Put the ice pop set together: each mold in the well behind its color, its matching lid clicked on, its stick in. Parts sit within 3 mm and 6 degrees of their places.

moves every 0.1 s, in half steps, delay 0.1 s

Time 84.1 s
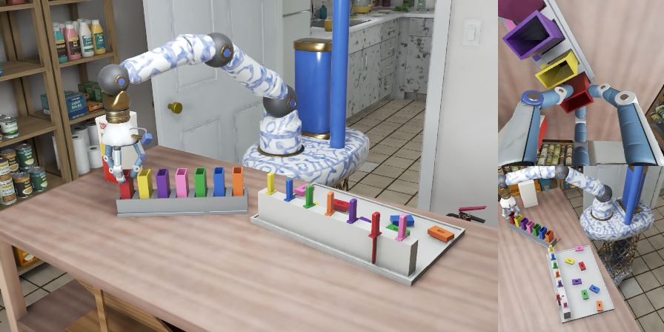C522 R413628562497600497413496451026t500478646i518510646m482509646e473561620

hold
Rt500508497i493496497m509494495
Rt500503499i497498499m503498499
Rt500499500i501500500m499500500
Rt500498500i501501500m499500500
Rt500498500i502501500m499501500
Rt500498500i502501500m498501500
Rt500498500i502501500
hold
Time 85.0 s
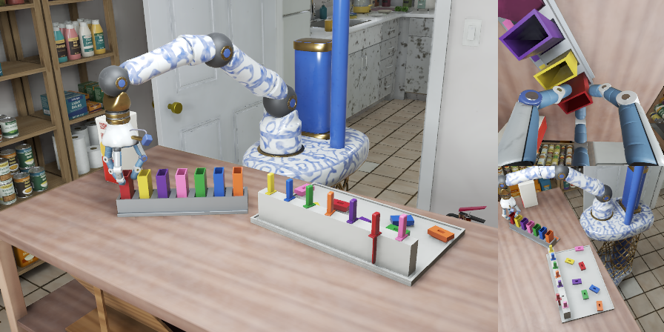C522 R413629562497600497413496451031t500475646i520511646m480510646e473561620

Rt500501500i502501500m498502500
Rt500500501i502501500m498502500
R500496500
R500478500t500499500
R504460500
R527454495500502500500i501501501
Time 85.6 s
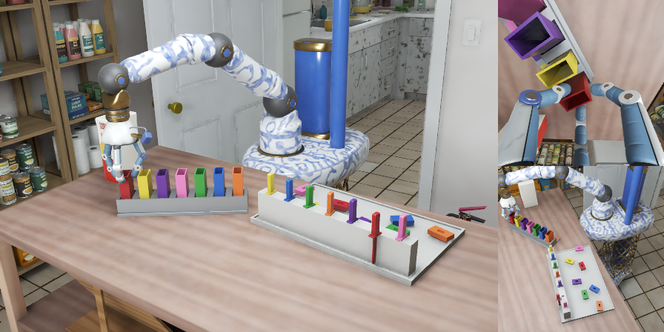C522 R413626562497600497413496451036t500474647i522513646m477513646e473560620

R552458488500504500500
R576470484501506498500
R584486482501506498500
R571494485
R550498489500504500500
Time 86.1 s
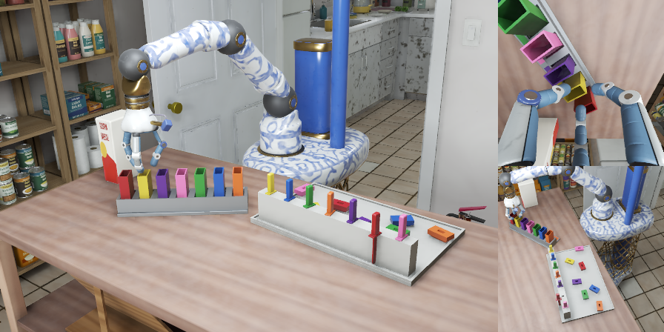C522 R429619559497600498411497454037t500473646i524514647m477513646e482552621

R525498494
hold
hold
hold
B500503500
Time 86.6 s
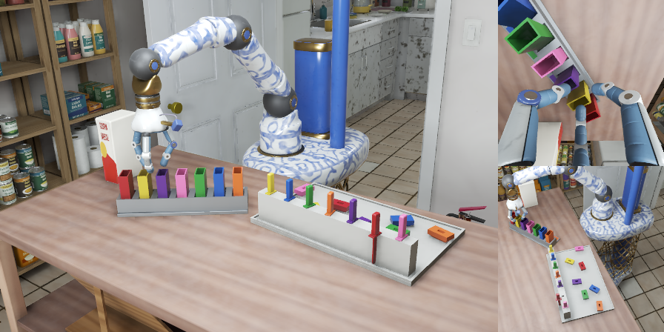C522 R433618558497600498411496455037t500473646i524514647m477513646e486549622

B500513500
B500525500
B500535500
R504500498 B500538500
B500535499
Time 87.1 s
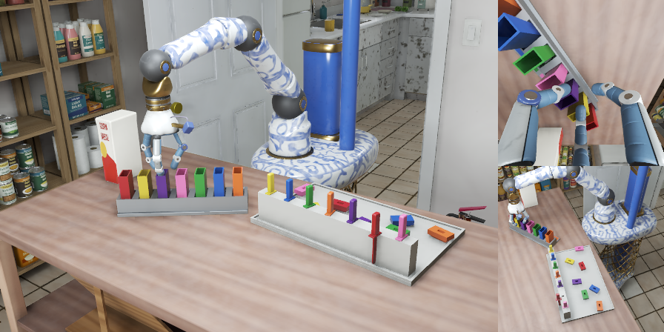C522 R442618551497600497411497455037t500473646i524514647m477513646e493550617

B500525499
B500512500
hold
hold
hold
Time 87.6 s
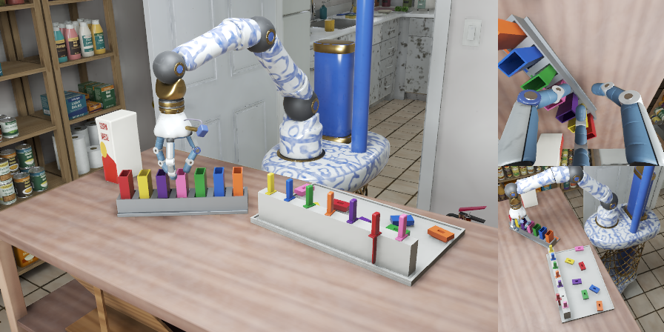C522 R449618546497600498411497456037t500473646i524514647m477513646e502550610

hold
hold
hold
R519486496t500495500i504502499m495503500
R541474491498502499500
R571472485498506499500
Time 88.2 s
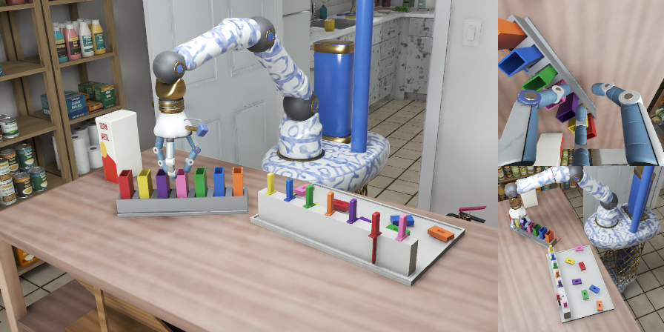C522 R449618546497600498410497456038t500473646i524514647m477513646e503549611

R593480480498508499500i502501500
R608486476498506499500
R612490476498506496500
R611494478498508496500
R610496475498508496500
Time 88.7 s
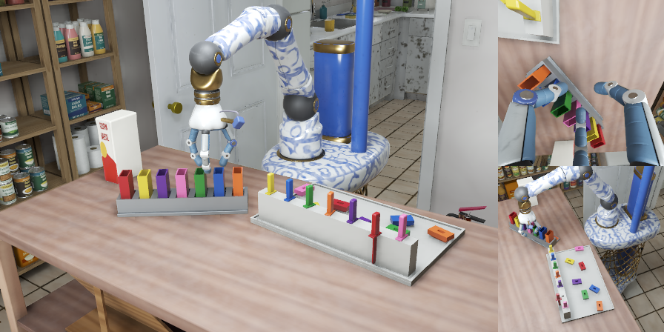C522 R474613541498600496408497460047t500468646i527516646m472516646e514542614

R611496473497508498500
R612496476498508496500
R611496478498506496500
R612498476498506496500
R610498475497508498500
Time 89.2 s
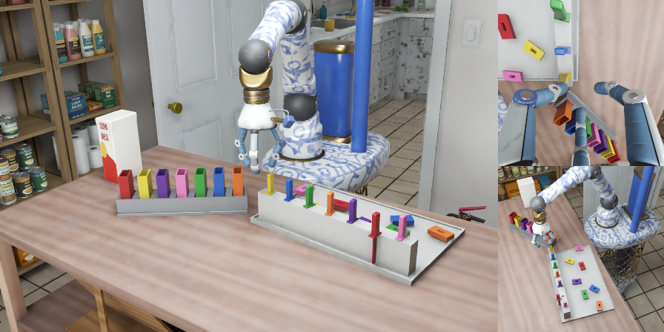C522 R503612535500600494406498467047t500468646i527516646m472516646e525539616

R610496475497508498500
R612496476498508496500
R612496476498506496500
R610496475498506496500
R610496475498508496500
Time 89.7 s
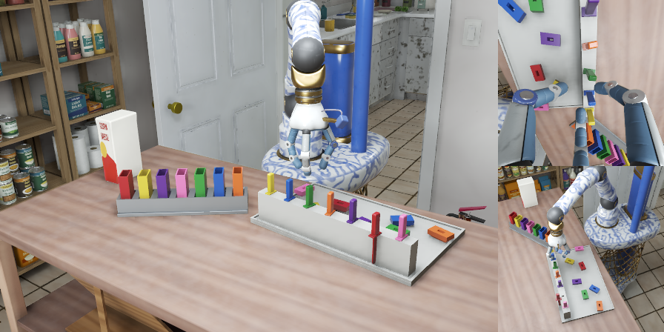C522 R533611528502600491404500474047t500468646i527516646m472516646e534539614

R612496476497508498500
R612498476497506498500
R612498476498506496500
R610498475498508496500
R610502475498508496500
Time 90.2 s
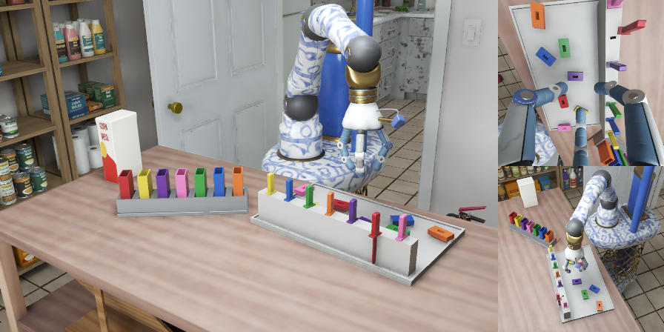C522 R559610523503599490402501479047t500468646i527516646m472516646e544544608

R612506476498506496500
R608522476498506499500
R601540478502506501500
R587564482506506502500
R570582483509504501500
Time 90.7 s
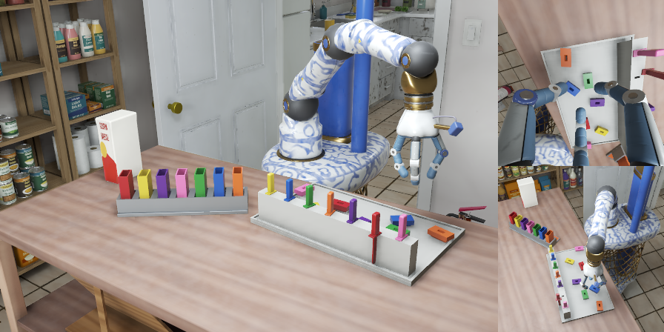C522 R590614516504599490401502486047t500468646i527516646m472516646e558556598

R548594488510502504500
R528596494511502505500
R513578499510502504500
R504554498506500502500
R500528500
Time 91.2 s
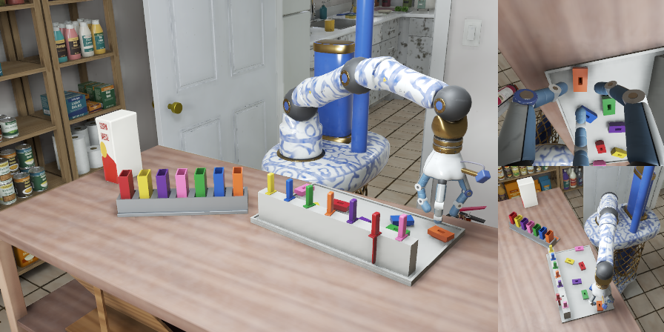C522 R602637513500600499401500489047t500468646i527516646m472516646e567576588

hold
hold
R498498499
hold
hold
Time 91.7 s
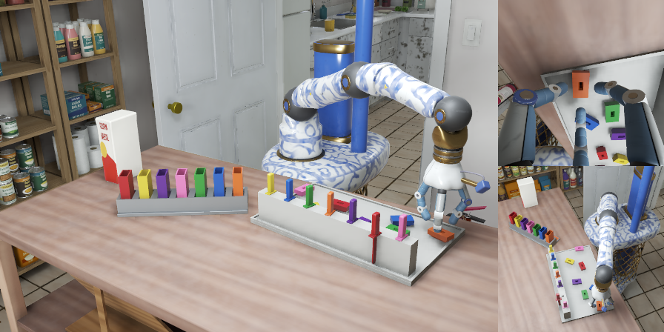C522 R602641513500600500401500489047t500468646i527516646m472516646e567577587

hold
R499512502
R499526502498502499500
R499532502
R499526502
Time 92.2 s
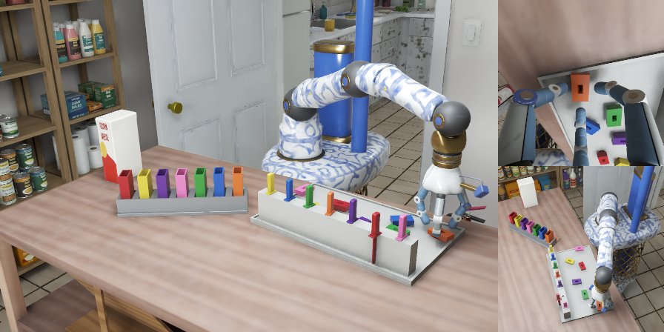C522 R602643513500600500401500490047t500468646i527516646m472516646e567577587

R499516502
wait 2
R500500500
Rt500502500i498499500m502499500
Rt500504500i496498500m504498500
Rt500504500
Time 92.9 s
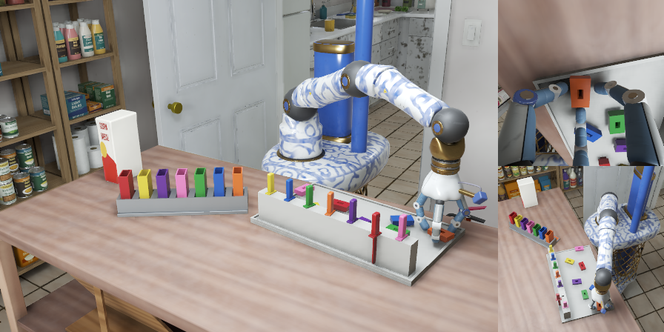C522 R602647514501600499401501490046t500469646i527515646m473515646e567577587

Rt500504500i496498500m504498500
Rt500504500i497498500m504498500
Rt500504500i497498500m504498500
Rt500504500i497498500m504498500
Rt500504500i496498500m504498500
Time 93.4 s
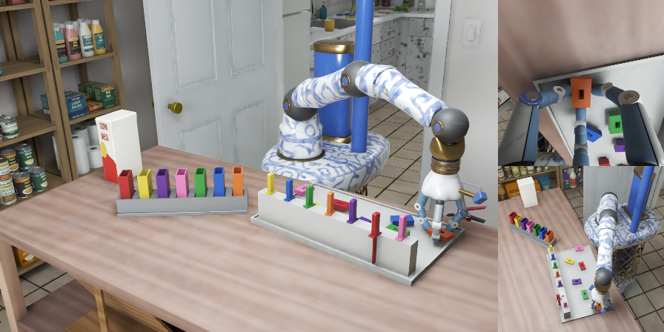C522 R602647514501600499401501490034t500476647i522513646m479512646e567577587

Rt500501500i499499500m501499500
Rt500504499i495497498m505497498
Rt500507497i491494496m509495496
Rt500509496i489493495m511494495
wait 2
R492478505i489493495m510494495
